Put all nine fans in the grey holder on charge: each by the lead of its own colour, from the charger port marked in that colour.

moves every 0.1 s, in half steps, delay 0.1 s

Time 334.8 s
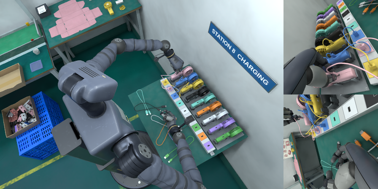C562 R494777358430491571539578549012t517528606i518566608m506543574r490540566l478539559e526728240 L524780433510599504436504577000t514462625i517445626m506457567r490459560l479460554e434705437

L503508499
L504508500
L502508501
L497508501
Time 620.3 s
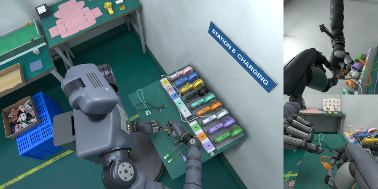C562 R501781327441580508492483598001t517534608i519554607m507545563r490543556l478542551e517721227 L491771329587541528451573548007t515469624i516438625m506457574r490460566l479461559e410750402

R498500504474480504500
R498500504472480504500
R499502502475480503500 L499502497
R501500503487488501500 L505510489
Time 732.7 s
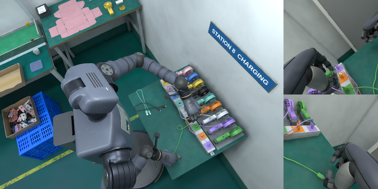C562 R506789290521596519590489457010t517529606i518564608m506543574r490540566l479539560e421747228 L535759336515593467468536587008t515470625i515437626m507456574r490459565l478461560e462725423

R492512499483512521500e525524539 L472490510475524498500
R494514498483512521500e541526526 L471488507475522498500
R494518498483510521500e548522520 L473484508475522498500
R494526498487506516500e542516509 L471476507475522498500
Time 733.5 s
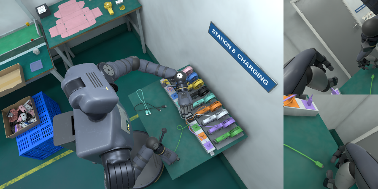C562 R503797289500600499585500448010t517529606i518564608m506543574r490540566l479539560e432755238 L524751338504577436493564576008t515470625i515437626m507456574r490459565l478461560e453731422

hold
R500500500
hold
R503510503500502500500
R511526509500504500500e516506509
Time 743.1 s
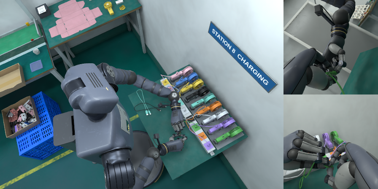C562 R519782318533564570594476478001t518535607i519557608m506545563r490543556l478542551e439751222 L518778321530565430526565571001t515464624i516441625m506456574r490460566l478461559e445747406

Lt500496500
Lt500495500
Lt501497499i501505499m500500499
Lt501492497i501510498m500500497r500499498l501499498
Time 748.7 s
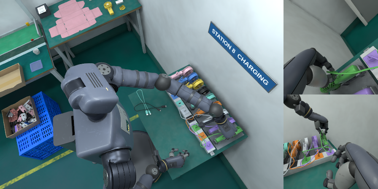C562 R518779296533564570594476478011t517529606i518566608m506544574r490540566l478540559e435737203 L583777315520598508451503587000t515460624i516443625m506455563r489457556l478458551e497717376

L500520500492496508500e502498490
L499510502
hold
hold
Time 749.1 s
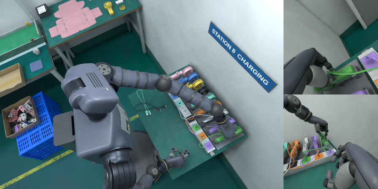C562 R518779296533564570594476478011t517529606i518566608m506544574r490540566l478540559e435737203 L583780315515599504449504586000t515460624i516443625m506455563r489457556l478458551e498717374

L502504501500498500500
L504506502
L504508502e503494497
L504508500e506490496
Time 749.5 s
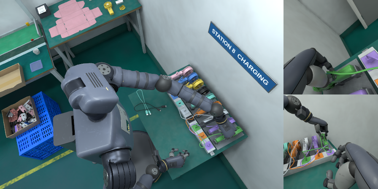C562 R518779296533564570594476478011t517529606i518566608m506544574r490540566l478540559e435737203 L583781316515599504448504585000t515460624i516443625m506455563r489457556l478458551e498717373

L502508501e503494497
L497510501e500498500
hold
hold
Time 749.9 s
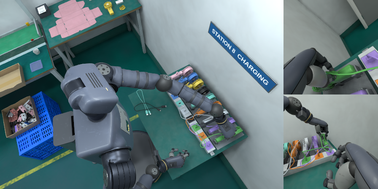C562 R518778296533564570594476478011t517529606i518566608m506544574r490540566l478540559e435737203 L583782316516599504448505585000t514460624i516443625m506455563r489457556l478458551e499715373

hold
Lt503484494i503516494r500500501
L497508501t503479492i503520492e500496504
L497510501500498500500t503479491i503521491e502494505
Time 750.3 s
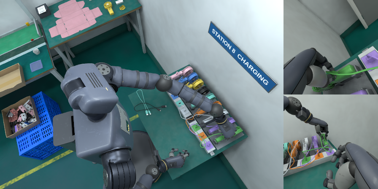C562 R518779296533564570594476478011t517529606i518566608m506544574r490540566l478540559e435737203 L583782316516599504448505585000t515459624i517443625m506455563r490457556l478458551e499715373

L498512504r500500499e501498503
L496514505t504480492
L498516506
L498516506
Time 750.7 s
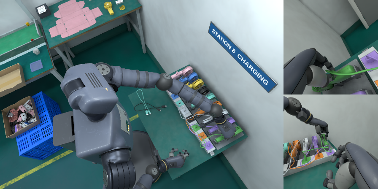C562 R518779296533564570594476478011t517529606i518566608m506544574r490540566l478540559e435737203 L583782315517599504447506585000t513458624i518443626m506455563r490457556l478458551e499714374

L498516506
Lt506482492
hold
L498516506501498503500
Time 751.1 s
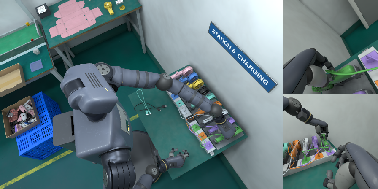C562 R517779296533564570594476478011t517529606i518566608m506544574r490540566l478540559e435737203 L583782315517599504447506585000t513458623i518442626m506455563r490457556l478458551e499714374

L497514507498486499500
L496512509493476497500
L494514510489472495500
L494514508490472494500
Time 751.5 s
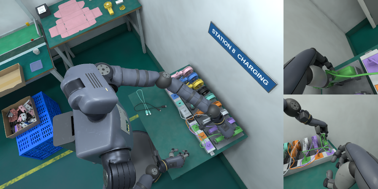C562 R518779296533564570594476478011t517529606i518566608m506544574r490540566l478540559e435737203 L583782316519598502438510578000t514458623i518442626m506455563r490457556l478458551e499714377

L495514507494482498500t507482493
Lt504481492
hold
hold
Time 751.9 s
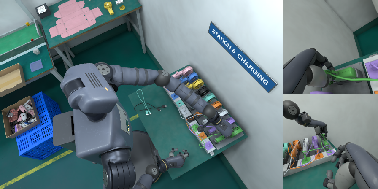C562 R518779296533564570594476478011t517529606i518566608m506544574r490540566l478540559e435737203 L583782316521598499430515570000t514458623i518443626m506455563r490457556l478458551e497716381

L497512503500496500500t505477489i503525488
L497512503500494500500t506469484i505533482
L496516505501492503500t507468483i506534481
L498518506501492503500
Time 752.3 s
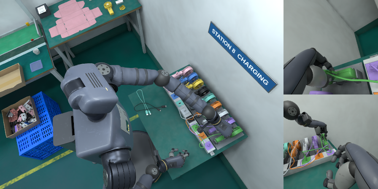C562 R518779296533564570594476478011t517529606i518566608m506544574r490540566l478540559e435737203 L583783316522598499429516568000t512458623i516443625m506455563r490457556l478458551e497717382

L497522507
L495526507
L496528509
L496530509
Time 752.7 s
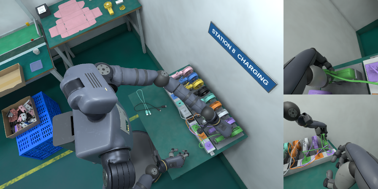C562 R517778296533564570594476478011t517529606i518566608m506544574r490540566l478540559e435737203 L582783316522598499427517566000t510457623i516443625m506455563r490457556l478458551e496718381

hold
hold
hold
hold
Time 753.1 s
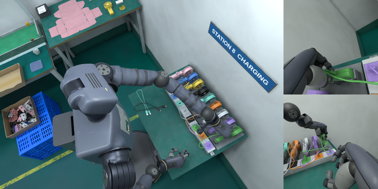C562 R517779296533564570594476478011t517529606i518566608m506544574r490540566l478540559e435737203 L582784316522598499427517566000t510456622i516443625m506455563r490457556l478458551e496718381

R500504522494492504500t500498500 L503508503t509473486i506532483m500501501r500500501l500500501
R497508544489482511500 L509498495t507488494i503518492m500501504r500501502l501501503
R497510555485476515500 L509498495t506506501i500501499m500502506r500502505l501502507
R492508555482474516500e604504496 L505498498502500501500t505512502i499494500m500501509r500502508l500502504
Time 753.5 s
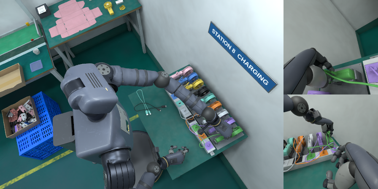C562 R516780302524569569597480487013t517527606i518566608m506544574r490540566l478540559e441738203 L583784315521598500427515566000t510458623i516443625m506456566r490458558l478459553e497718380

R490506554482472516500 L501492498t505512502i498492501
R489506552484470517500 L498484499t503509501m500499506r500501505l500500502e506488507
R490506550486468518500 L500478500t501503500i500498500r500500502
R493506549487468516500 L500474500t499500500m500500501r500500501
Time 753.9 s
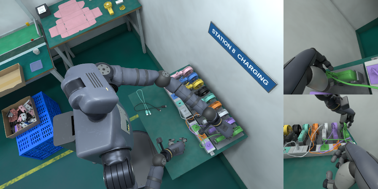C562 R513782314500579562599492510013t517527606i518566608m506544574r490540566l478540559e463739204 L583781315521598501427515566010t516471625i515436626m506456574r490460566l478460557e497716380

R494506550489468517500 L499472502t499499500i500501500l501500501
R492504551490468518500 L499470502
R492504551491468516500 L499468502t500499500l500500501
R492504551494466515500 L497462501
